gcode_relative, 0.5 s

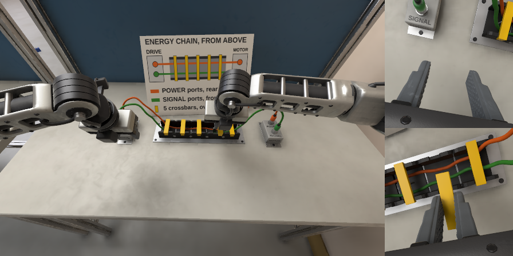R 460 -91 96, 33 -3 -94, -8 -100 1, 15. L 400 192 124, 34 -1 -94, -2 -100 0, 47. Base. Head 0 50. Camera 117 1 491, 64 0 -77, 0 -100 0

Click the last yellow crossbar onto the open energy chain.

T1 G91 G1 X30.6 Y6.5 Z-2.4 A-0.2 B-0.4 C2.8 S0.3
T2 G91 G1 X-4.3 Y30.0 Z6.9 A-0.2 B-0.1 C-0.1 S44.0
